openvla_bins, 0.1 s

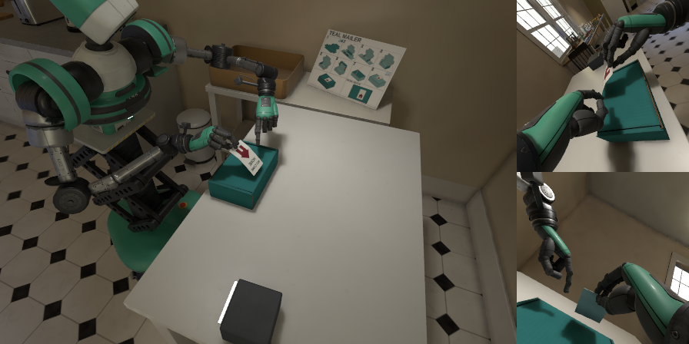R -80 -87 901, 89 38 25, 44 -56 -70, 0, tips 15 42 124, 24 53 125, 6 53 124, -10 42 56, -22 42 51. L 13 -137 1009, -1 82 58, 1 -58 81, 0, tips 33 -78 95, 28 -110 121, 5 -40 64, -10 -38 59, -22 -38 54. Base. Camera 1476, 1 -72 -69

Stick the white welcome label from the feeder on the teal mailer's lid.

128 130 131 128 128 128 1 128 128 128 128 128 128 128 128 128 128 128 128 128 128 128 128 128 128 128 128 128 0 128 128 128 128 128 128 128 128 128 128 128 128 128 128 128 128 128 128
